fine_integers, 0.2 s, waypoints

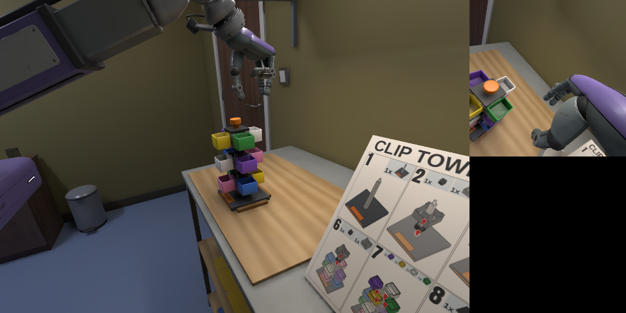R 703 -105 349, 1 0 -100, 98 22 1, 55, tips 15 12 122, 24 83 123, 7 82 123, -8 31 78, -19 32 71. Base. Camera 451 -602 395, 33 88 -34, 92 -39 -10
70307,-10482,34913,19610,24520,93,5494,1525,1233,12198,2391,8251,12284,672,8203,12260,-842,3103,7774,-1862,3196,7053,0,0,0

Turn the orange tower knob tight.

done
